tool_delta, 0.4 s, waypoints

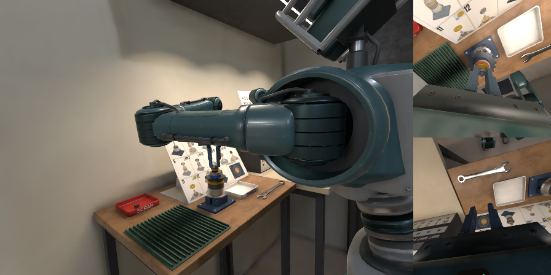R 223 157 900, 1 100 0, -69 1 -73, 26. L 18 192 739, 0 100 0, 100 0 8, 16. Base. Camera 1227, -1 13 99, 100 6 0

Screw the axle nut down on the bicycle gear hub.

R501500500 L499500499500500509515 B500500500
